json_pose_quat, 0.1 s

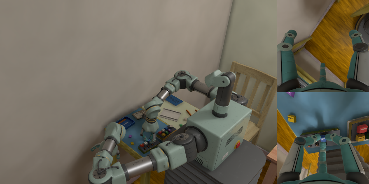R 403 37 40, 1 2 -100, -72 -69 -2, 15, tips 0 -16 147, 14 8 146, -13 7 147. L 418 369 105, 30 12 -95, -32 -92 -21, 142, tips 0 82 147, 71 -41 147, -71 -41 147. Base. Camera -406 955 1211, 58 -59 -56, -70 -72 2
{"right": {"position": [0.403, 0.037, 0.040], "rotation": [0.014, -0.920, 0.392, 0.000], "gripper": 0.015, "thumb": [0.000, -0.016, 0.147], "index": [0.014, 0.008, 0.146], "middle": [-0.013, 0.007, 0.147]}, "left": {"position": [0.418, 0.369, 0.105], "rotation": [0.085, -0.971, 0.176, -0.137], "gripper": 0.142, "thumb": [0.000, 0.082, 0.147], "index": [0.071, -0.041, 0.147], "middle": [-0.071, -0.041, 0.147]}, "base": [0.000, 0.000, 0.000]}

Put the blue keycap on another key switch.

{"right": {"gripper": 0.001, "thumb": [0.000, -0.012, 0.145], "index": [0.009, 0.005, 0.144], "middle": [-0.008, 0.004, 0.145]}}
